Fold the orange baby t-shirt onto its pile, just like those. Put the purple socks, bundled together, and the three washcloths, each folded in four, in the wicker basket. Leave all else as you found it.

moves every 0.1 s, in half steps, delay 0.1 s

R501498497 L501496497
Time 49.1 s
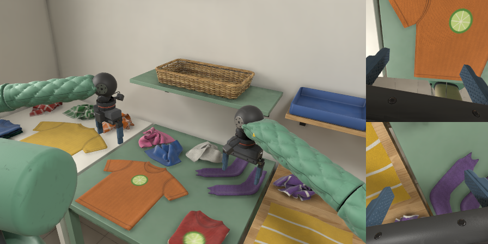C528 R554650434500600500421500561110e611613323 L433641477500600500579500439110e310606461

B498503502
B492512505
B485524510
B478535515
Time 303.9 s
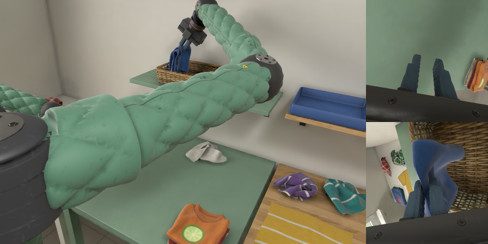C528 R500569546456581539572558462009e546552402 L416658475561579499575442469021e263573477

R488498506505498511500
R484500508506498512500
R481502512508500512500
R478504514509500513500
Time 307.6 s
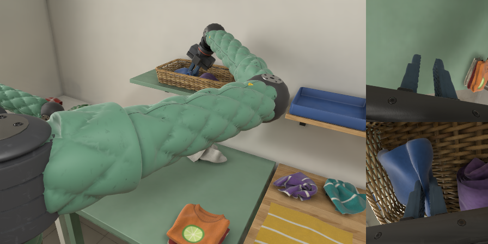C528 R511595541461586533576550459009e550562397 L416658475561579499575442469021e263573476

hold
hold
hold
R501496497500500500527
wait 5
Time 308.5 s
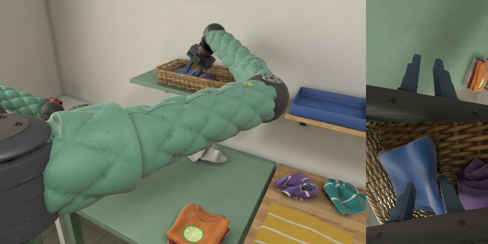C528 R511595541461586533576550459036e550562397 L416658475561579499575442469021e263573476

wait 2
R504488491
R511476486500502500503
R517462480
R520450478499500498504
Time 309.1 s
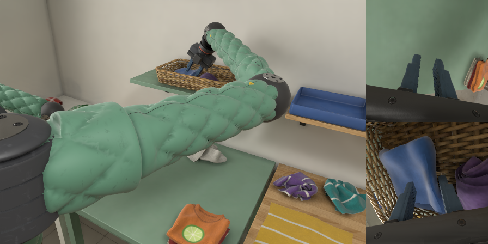C528 R512592539461586533576550458039e552560395 L416658475561579499575442469021e263573477

R522440477497500495500
R522432473495500494500
R518434461493500490500 L502498499502500504500
R511442447491500487500 L504498503504500507503
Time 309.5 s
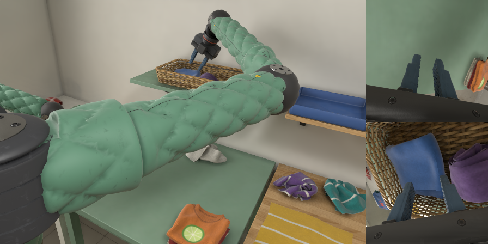C528 R517580534464588530578546457040e554552392 L416658475561579500575442469021e263573477

R507448431492500484500 L506498504505502509500
R506458423491502482500 L507498505506502508505
R502472420490502485500 L507498505506502508500
R499486420491500487500 L506498508506504508504
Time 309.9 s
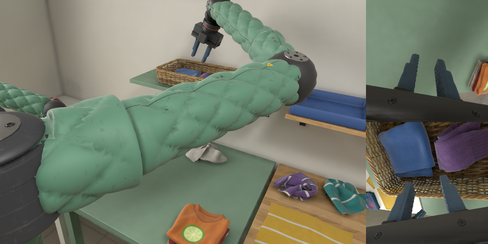C528 R518570521476594525582533454040e560543384 L417658477556583502578448466026e266573479

R500496417491500487500e520482465 L509498509508504507500
R497498416491500487500 L513496507510504506504
R496500412491500487500 L514496506509506504500
R496502408494500488500 L515498508509506504503
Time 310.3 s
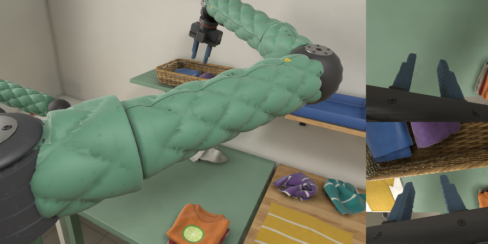C528 R518570503485597519585522452040e566539373 L419658479552585505579454461034e270574482

R496504410495500489500 L518498509509506504500e533498521
R496508412493500490500 L520498508509508504503e539496523
R497508419493500490500 L521496510509508504500
R498508425495500491500 L521498510511508503500
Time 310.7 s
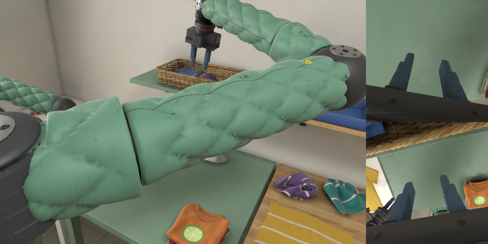C528 R517572485494599515586513451040e572538361 L423658482550586508578459453040e276573485

R500508435497500495500 L522498509511508503500
R501514441498500496500 L525498510509508504500
R504526446498500496500 L530498510509508504500
R505538448500500496500 L532498510512510505500
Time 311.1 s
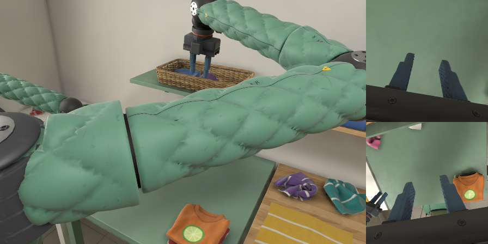C528 R516574473498599514586509450040e574539354 L427658484548587510577464447040e280573487

R505552453 L535496511512512505500
R505564453501500497500 L539496511511512503500
R505574457503502496500e511530469 L542498512509512504500
R507576461503502496500 L543498509509512504500
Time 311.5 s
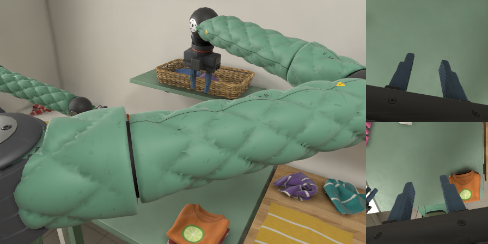C528 R518587462501599514587506450040e578545343 L436659487546588513572471437040e291574493

R505580466503500496500 L544496511511512503500e564496524
R507582470503500496500 L544496511511510503500
R507578478504500498500 L542496512509510504500
R510574484504500498500 L540498513509510504500
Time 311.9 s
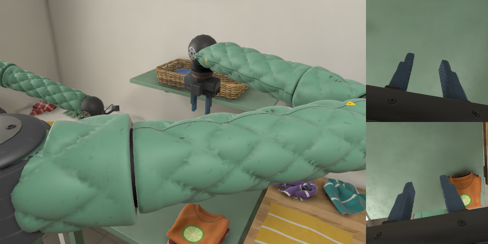C528 R519605456504599516586505450040e580552336 L445658490545588516568478429040e302573497

R509568491504500498500 L539498514509508504500
R509568495504500498500 L538498512508508503500
R512568496505500497500e498530501 L537500515508508503500
R513570498505500497500e498532501 L538500517508508503500
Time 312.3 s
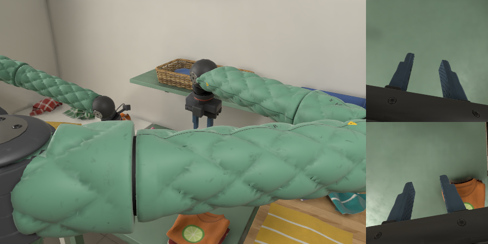C528 R522621455505598519586505450040e581559334 L454659493543588518563485424040e311573499

R513570504506500499500e497534504 L539500514506506504500
R515572508e496538509 L539502514506506504500
R515570512504500500500e495538512 L538504517507506505500
R516570514506500499500e495536512 L535504516506506504500
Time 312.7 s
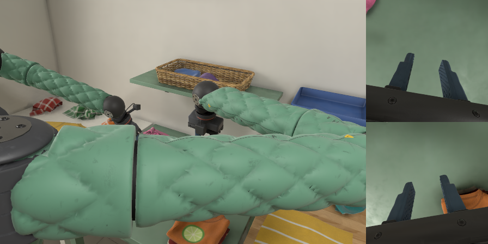C528 R525637456506597522586506450040e580566333 L463660497542589520560490420040e321572501

R514566515506500499500e494534514 L534502514506506504500
R513554516506500499500e493530517 L529502512505504502500
R507542514 L521500510504502500500
R506528512 L514500506503502501500
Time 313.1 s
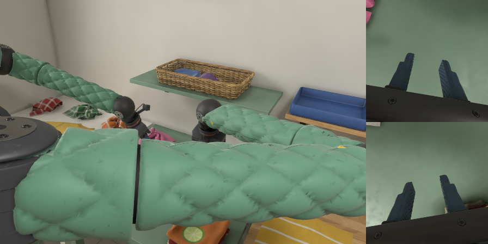C528 R528649459506597525586508450040e580570334 L469661500540589522557495418040e327572502

R501512506
L500496500
hold
hold
